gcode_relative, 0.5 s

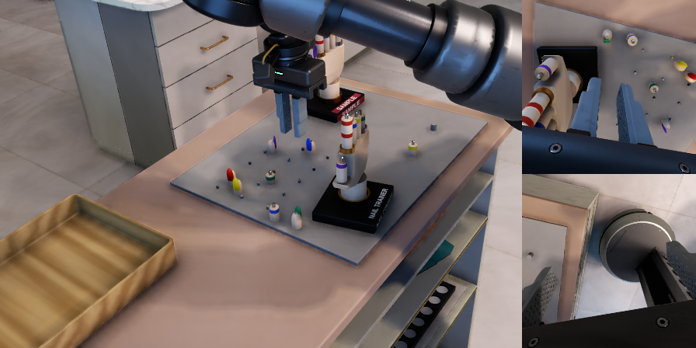R 400 -220 260, 0 0 -100, -68 -73 0, 110. L 427 391 202, -1 -1 -100, 93 36 -1, 18. Camera -331 851 708, 74 -38 -56, -51 -86 -8

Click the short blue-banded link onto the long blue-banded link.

T2 G91 G1 X21.7 Y28.5 Z-97.9 A0.2 B-0.2 C-12.5 S17.7
